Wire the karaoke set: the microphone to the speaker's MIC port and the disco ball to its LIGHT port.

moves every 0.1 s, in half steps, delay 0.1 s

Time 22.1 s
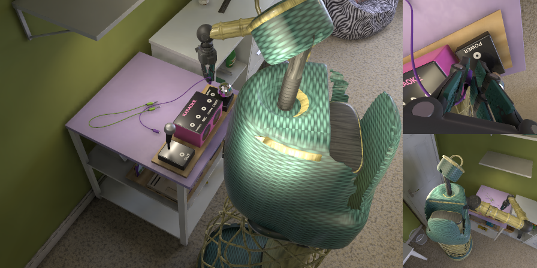C552 R517830598511597478591499542014e625738592

R507522508478454485500
R503516502486464489500
R501510498493478492500
R499502494498490496500
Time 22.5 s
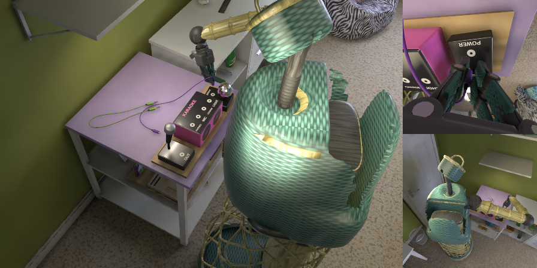C552 R518835600528591470573500568014e612733599

hold
hold
hold
hold
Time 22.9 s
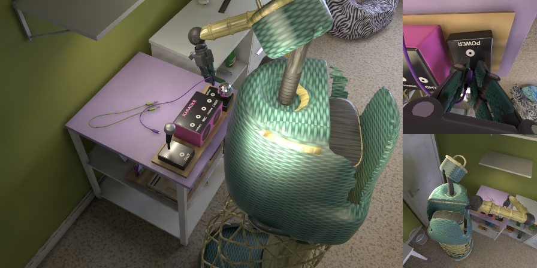C552 R518835600530591470572499570014e610732600

R497496490500500500500
R497496488
R498496486
hold
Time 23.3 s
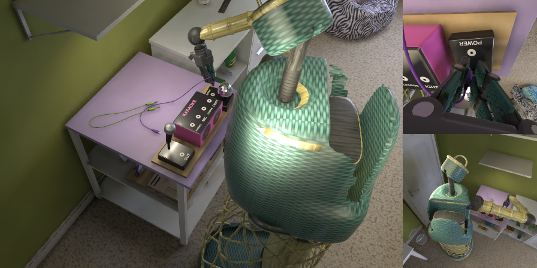C552 R518835599530591470572499570014e610732600

hold
R500500497
hold
hold
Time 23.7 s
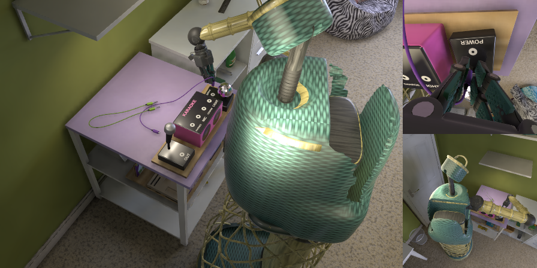C552 R518834598530591470572499570014e610732599

hold
R497502498
R494502498 B499500498
R490502500 B498500497
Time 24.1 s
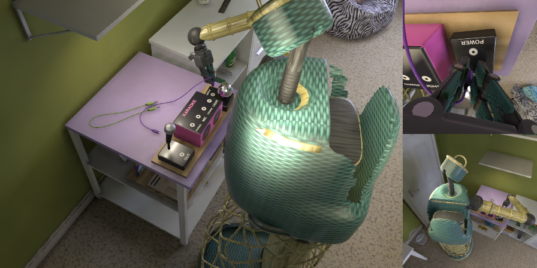C552 R518834598530591471572499570014e610732600

R487502500500498500500 B496500495
R481500498 B495500493
R477500497 B494500492
R470502497500498500500 B493500490
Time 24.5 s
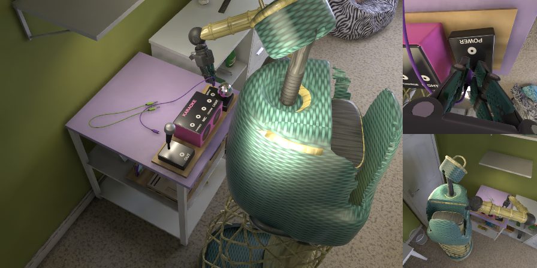C552 R519834599530591470572499569014e610731600

R462502497500496500500 B491500489
R458502496499496502500 B490500487
R454502496499496502500 B490500486
R447502494502494501500 B489500485
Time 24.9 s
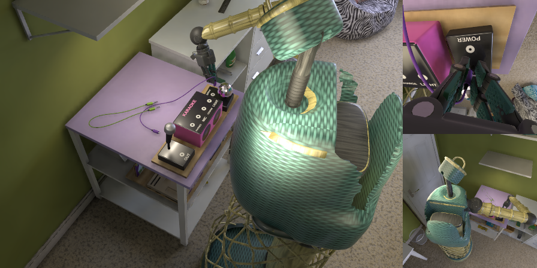C552 R521834599529591470573499568014e611729602

R441500493502494501500 B487500484
R438500492500494500500 B487500482
R436500491500494500500 B487500481
R430500491500494500500 B486500480
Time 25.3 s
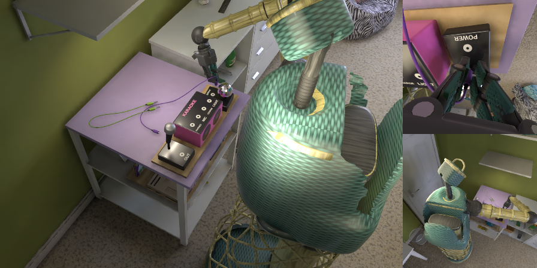C552 R522835600529591470573499568014e610725603

R424500490499492502500 B485500480
R421498488501492503500 B484500480
R422498487502492501500 B484500480
R420498487500492500500 B485500479
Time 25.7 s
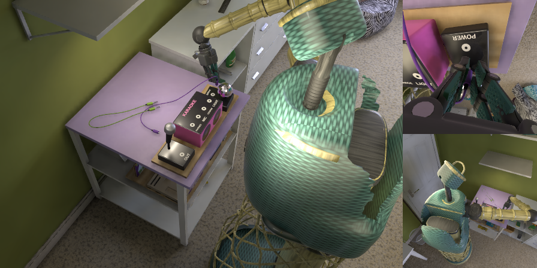C552 R523835601529591470573499568014e608719603

R417498489500492500500 B485500478
R418500489502492501500 B484500479
R420500487502492501500 B485500480
R420500486501492503500 B485500480
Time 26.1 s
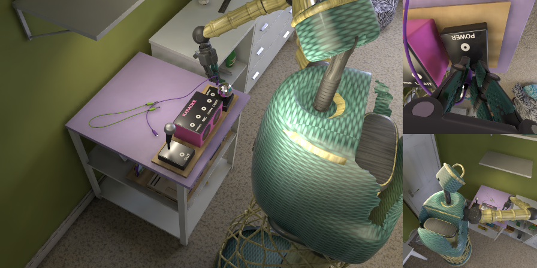C552 R523835601529591470573499568014e605715602

R420500487499492502500e421506499 B485500479
R424500488500492500500 B486500480
R428502491500492500500 B487500482
R429502493500492500500 B487500483
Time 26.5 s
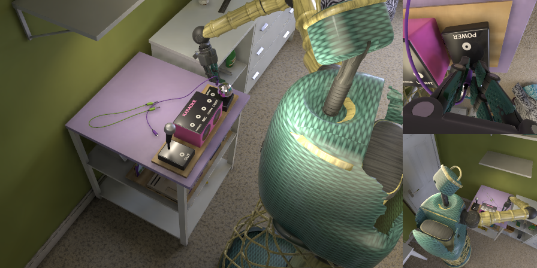C552 R523834600529591470573499568014e604714599

R432502493499494502500 B488500484
R438502494501494503500 B489500485
R441500491502494501500 B490500486
R443498486500494500500 B491500487
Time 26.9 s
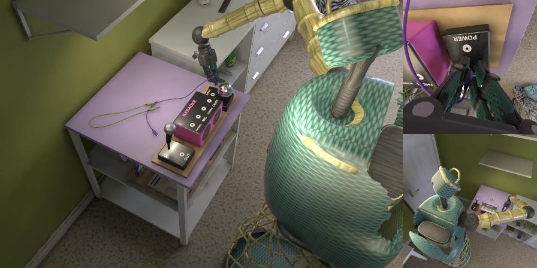C552 R522835601529591470573499568014e602715595

R446498486500494500500e454510493 B492500489
R452498486502494501500 B493500491
R461498490502496501500 B494500493
R467498492500496500500 B495500494
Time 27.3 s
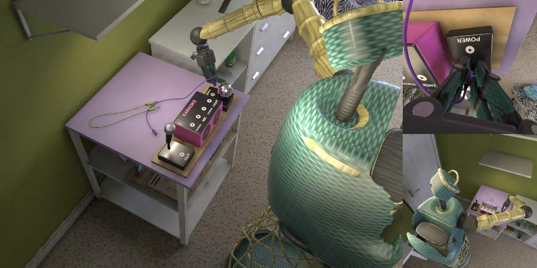C552 R520835599530591470572499569014e601716592

R473500494 B497500496
R479498494500498500500 B498500498
R485498493500498500500
R490498493
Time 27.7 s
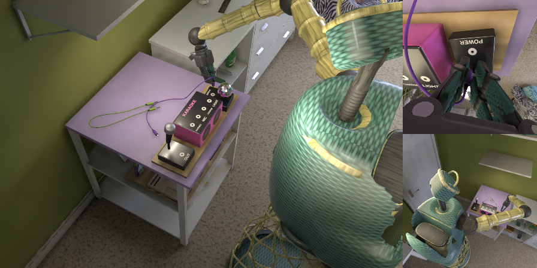C552 R518835599530591470572499570014e599716590

R492500493500498500500
hold
hold
hold
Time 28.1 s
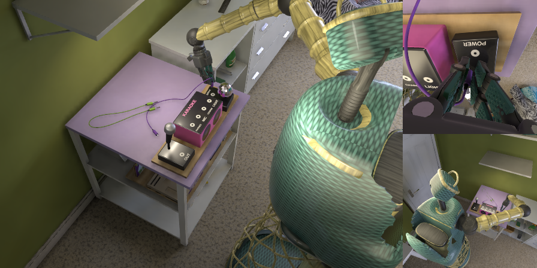C552 R517835598530591471571499570014e597716590

hold
R501502498
R506526502497500503500
R510548507494502507500
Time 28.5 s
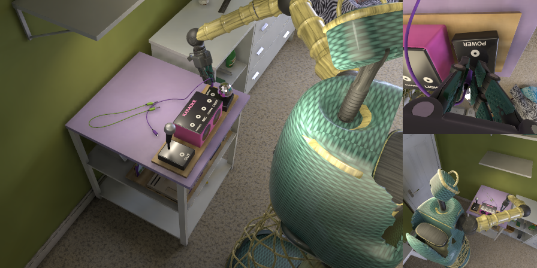C552 R517836598530591470571500571014e597717590

R512550508
R507538504497502503500
R502526501
R501520498499500502500
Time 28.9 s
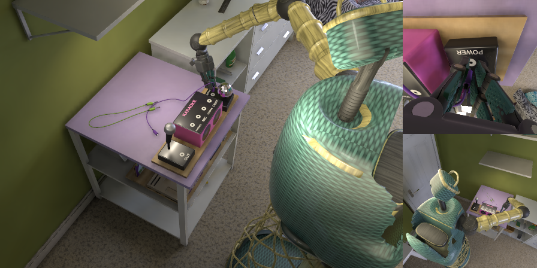C552 R519846599527590467572504569014e597722590

R501516498
R501514498
R498516499
R498516499
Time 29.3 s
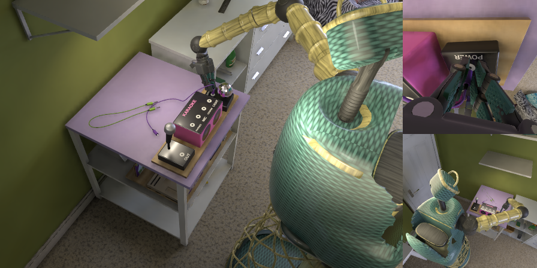C552 R519849599526590466572505570014e596725590

R499512498
hold
hold
R501514498e504514501
